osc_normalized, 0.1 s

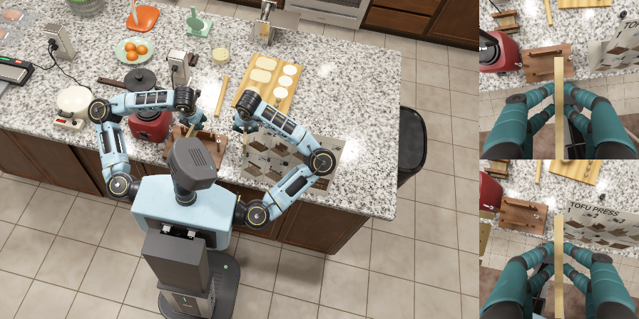R 403 -129 420, 25 4 -97, 17 -98 0, 6, tips 18 -11 130, 19 11 130, -19 11 130, -19 -11 130. L 403 71 380, 25 -4 -97, -18 -98 0, 6, tips 19 11 130, 19 -11 130, -19 -10 130, -19 11 130. Base. Camera -407 -222 1576, 50 6 -87, 20 -98 4

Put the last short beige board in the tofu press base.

[0.000, 0.000, 0.000, 0.000, 0.000, 0.000, 1.00, 0.000, 0.000, 0.000, 0.000, 0.000, 0.000, 0.000, 0.000, 0.000, 0.000, 0.000, 0.000, 0.000, 0.000, 0.000, 0.000, 0.000, 0.000, 1.00, 0.000, 0.000, 0.000, 0.000, 0.000, 0.000, 0.000, 0.000, 0.000, 0.000, 0.000, 0.000, 0.027, 0.118, -0.007]
